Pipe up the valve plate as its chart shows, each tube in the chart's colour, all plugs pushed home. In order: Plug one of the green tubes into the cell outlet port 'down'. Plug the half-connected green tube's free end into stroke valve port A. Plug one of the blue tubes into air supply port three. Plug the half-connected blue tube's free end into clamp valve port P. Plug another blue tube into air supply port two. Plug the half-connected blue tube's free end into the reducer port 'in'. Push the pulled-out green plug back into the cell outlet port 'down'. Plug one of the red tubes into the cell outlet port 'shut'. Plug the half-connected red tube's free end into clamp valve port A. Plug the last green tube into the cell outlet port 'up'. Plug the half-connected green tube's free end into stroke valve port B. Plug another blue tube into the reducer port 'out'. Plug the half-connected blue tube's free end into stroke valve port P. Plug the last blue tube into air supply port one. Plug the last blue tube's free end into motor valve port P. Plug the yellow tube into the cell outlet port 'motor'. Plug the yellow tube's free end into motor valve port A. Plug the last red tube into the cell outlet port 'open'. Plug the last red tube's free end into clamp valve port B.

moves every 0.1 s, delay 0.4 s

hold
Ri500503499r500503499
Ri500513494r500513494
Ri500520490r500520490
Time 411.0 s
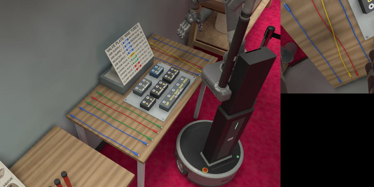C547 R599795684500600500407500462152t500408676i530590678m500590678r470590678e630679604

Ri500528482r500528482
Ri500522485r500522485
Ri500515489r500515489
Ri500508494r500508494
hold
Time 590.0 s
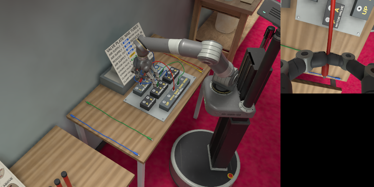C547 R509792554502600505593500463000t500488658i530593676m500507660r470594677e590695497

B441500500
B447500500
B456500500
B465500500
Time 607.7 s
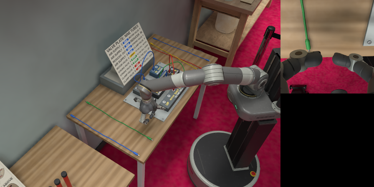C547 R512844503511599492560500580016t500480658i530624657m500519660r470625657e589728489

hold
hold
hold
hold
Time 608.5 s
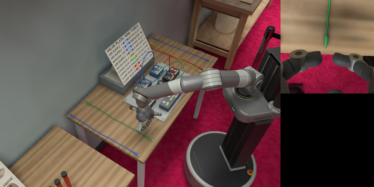C547 R509844496512599492557500583016t500480658i530624657m500519660r470625657e586728485

R501513499499500496500
R501527498497501492500
R501539498496502488500
R501542499495502486500
R501540499496501488500
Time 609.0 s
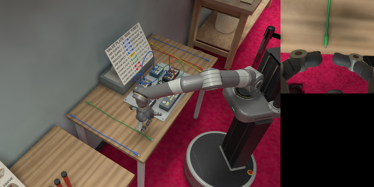C547 R509844496512599492556500583016t500480658i530625657m500519660r470625657e585730486

R501535499497501492500
R501525499
R500516500
R500508500
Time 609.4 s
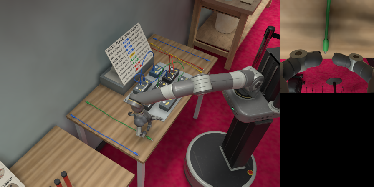C547 R510861495530594486558493581016t500480658i530624657m500519660r470625657e574750493

hold
Rt500503501m500495500
hold
Rt500503501m500495500
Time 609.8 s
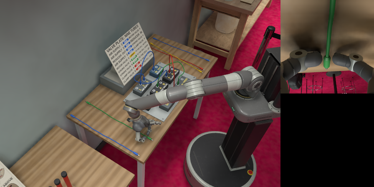C547 R510871494535592484558492581015t500480657i530624657m500519660r470625657e571758496

Rt500503501m500495500
Rt500503501m500495500
Rt500503501m500495500
Rt500503501m500495500
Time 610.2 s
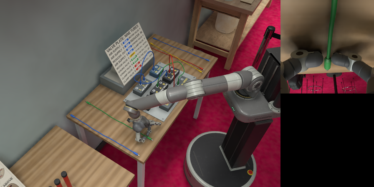C547 R510871494534593484558493581009t500482657i530624657m500515660r470625657e571757496

Rt500498501m500495500
Rm500495500
Rm500494499
Rt500503499i500499501m500495497r500499501
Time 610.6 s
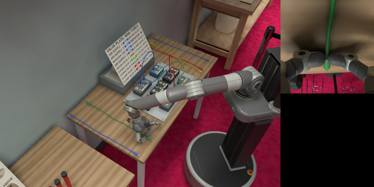C547 R510871494534593484558493581001t500485657i530624657m500510660r470625657e571757496

Rt500510495i500495504m500485490r500494505
Rt500517491i500493506m500476482r500493506
Rt500518489i500492506m500473479r500492506
Ri500492506r500492506
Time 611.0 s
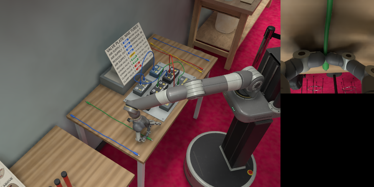C547 R510871495534593484558493581000t500484657i530624657m500507661r470625657e571757496

Rt500518489i500492506r500492506
R501494501i500492506r500492505
R501479501r500492505
R500461501499499500500i500492505m500472479r500492505
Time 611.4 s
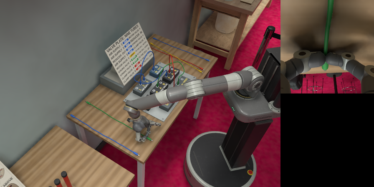C547 R510871495534593484558493581000t500485657i530620661m500507660r470617663e571757496

R499446502499497500500t500515491i500492505m500476483r500492505
R499439503500495500500i500492505r500492505
R499437503500493500500t500517490i500492505m500474481r500492504
R500437502500492500500t500518488i500492505m500472478
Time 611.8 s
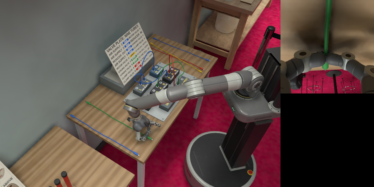C547 R510865495534593484558492581000t500486658i530612666m500507661r470608669e573751495

R500437503501491501500i500491504m500471478r500496502
R500437503501490501500t500518488i500493504r500497501
R500437503501490502500i500495502
R499437504501489503500
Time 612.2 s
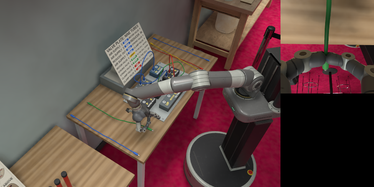C547 R510838496534593486551494586000t500486658i530603672m500507661r470598675e578734496

R499437506501489503500t500519488
R498438511501489504500
R497441518501489506500
R495450530501489507500t500519487
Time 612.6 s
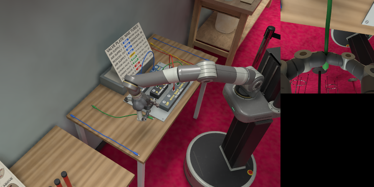C547 R510811498532594492538495592000t500486658i530595676m500507661r470594676e585720498

R493462543501488508500m500470477
R493477554501488510500
R496490560501488511500e518477515
R505497559500489512500
